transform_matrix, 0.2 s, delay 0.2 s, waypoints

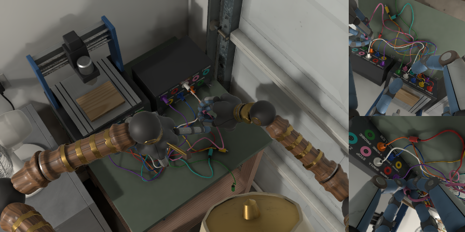R 776 -23 974, 47 57 -67, -73 68 6, 8, tips 0 -15 178, 12 0 177, -1 13 177, -15 0 179. L 600 137 1120, 33 -12 -94, -94 -13 -31, 32, tips 0 26 163, 145 0 159, 0 -26 163, -145 0 158. Base. Camera 4 114 2301, 50 -2 -87, -9 -100 -3
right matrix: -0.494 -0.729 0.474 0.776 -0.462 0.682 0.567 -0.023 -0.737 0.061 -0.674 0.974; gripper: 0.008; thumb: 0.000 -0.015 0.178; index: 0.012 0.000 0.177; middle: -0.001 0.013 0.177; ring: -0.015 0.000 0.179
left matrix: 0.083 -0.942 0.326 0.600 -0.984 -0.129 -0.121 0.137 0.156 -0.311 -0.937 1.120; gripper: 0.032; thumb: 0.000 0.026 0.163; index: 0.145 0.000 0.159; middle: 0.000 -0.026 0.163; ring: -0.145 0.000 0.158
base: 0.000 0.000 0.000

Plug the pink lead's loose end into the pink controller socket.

right matrix: -0.198 -0.640 0.743 0.842 -0.588 0.684 0.432 -0.071 -0.784 -0.351 -0.512 0.951; gripper: 0.000; thumb: 0.000 0.005 0.165; index: -0.015 0.000 0.157; middle: 0.000 -0.015 0.157; ring: 0.016 0.000 0.157
left matrix: 0.083 -0.942 0.326 0.601 -0.984 -0.129 -0.122 0.138 0.157 -0.311 -0.937 1.119; thumb: 0.000 0.026 0.162; index: 0.146 0.000 0.157; ring: -0.146 0.000 0.158
